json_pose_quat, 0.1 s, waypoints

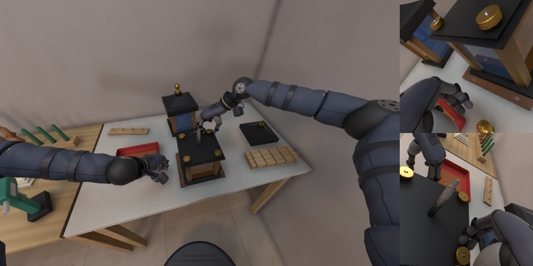R 560 -41 181, 0 0 -100, 13 99 0, 31, tips 15 24 124, 24 70 125, 6 70 125, -10 40 66, -21 39 60. L 411 161 77, 0 0 -100, -97 26 0, 40, tips 15 -19 124, 24 -74 125, 6 -74 125, -10 -40 66, -21 -39 60. Base. Head 0 45. Camera 131 0 590, 71 0 -70, 0 -100 0
{"right": {"position": [0.560, -0.041, 0.181], "rotation": [0.000, 0.065, 0.998, 0.001], "gripper": 0.031, "thumb": [0.015, 0.024, 0.124], "index": [0.024, 0.070, 0.125], "middle": [0.006, 0.070, 0.125], "ring": [-0.010, 0.040, 0.066], "little": [-0.021, 0.039, 0.060]}, "left": {"position": [0.411, 0.161, 0.077], "rotation": [0.003, -0.609, 0.793, 0.001], "gripper": 0.040, "thumb": [0.015, -0.019, 0.124], "index": [0.024, -0.074, 0.125], "middle": [0.006, -0.074, 0.125], "ring": [-0.010, -0.040, 0.066], "little": [-0.021, -0.039, 0.060]}, "base": [0.000, 0.000, 0.000], "head": [0.001, 0.782]}

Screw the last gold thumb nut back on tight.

{"right": {"position": [0.560, -0.040, 0.180], "rotation": [0.000, -0.152, 0.988, 0.001], "gripper": 0.030, "ring": [-0.010, 0.040, 0.065]}, "left": {"position": [0.411, 0.161, 0.078], "rotation": [0.004, -0.608, 0.794, 0.001], "gripper": 0.039, "thumb": [0.015, -0.020, 0.124]}, "head": [0.008, 0.793]}
